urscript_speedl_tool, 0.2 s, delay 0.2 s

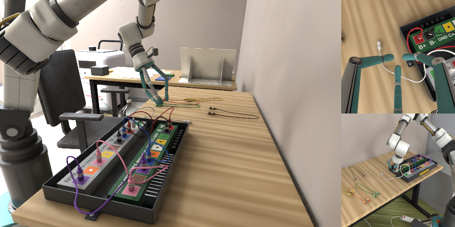R -29 241 774, 47 84 -28, -84 32 -44, 23, tips 0 -18 200, 16 9 199, -16 9 200. Base. Camera 346, 1 36 93, 100 -2 0

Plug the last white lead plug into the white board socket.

speedl(in_tool([-0.112, -0.037, 0.078, 0.30, 0.01, 1.30]), a=5)
rq_move(222)
set_thumb([0.000, 0.000, 0.000])
set_index([0.000, 0.000, 0.000])
set_middle([0.000, 0.000, 0.000])
set_base([0.000, 0.000, 0.00])
